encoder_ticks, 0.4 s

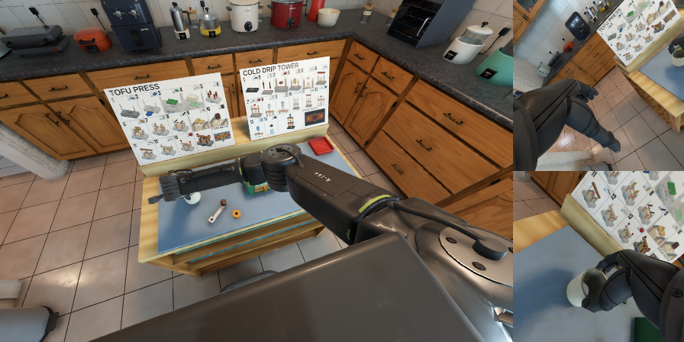R joints 64 -5 -97 72 29 -74 89, 511 133 879, -1 -1 -100, 100 2 -1, 53, tips 14 7 105, 20 72 105, 5 72 105, -9 35 47, -18 35 43. L joints 67 124 -58 121 106 -57 2, 325 489 1186, 0 0 -100, -100 0 0, 81, tips 13 10 103, 18 -89 104, 3 -89 105, -11 -90 102, -24 -88 86. Torso joints 804. Base. Head -17 54. Camera 122 -18 1464, 56 -17 -81, -29 -96 0
2780,1995,942,2867,2381,1200,3061,53,14,7,105,20,72,105,5,72,105,-9,35,47,-18,35,43,2813,3462,1383,3430,3257,1402,2066,81,13,10,103,18,-89,104,3,-89,105,-11,-90,102,-24,-88,86,804,0,0,2048,1853,2667

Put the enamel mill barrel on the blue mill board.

2724,1989,959,2821,2323,1229,3046,37,14,26,102,19,63,104,5,62,103,-9,35,47,-18,35,43,2813,3461,1382,3430,3256,1404,2066,81,13,10,103,18,-89,104,3,-89,105,-11,-90,102,-24,-88,86,804,0,0,2048,1853,2667
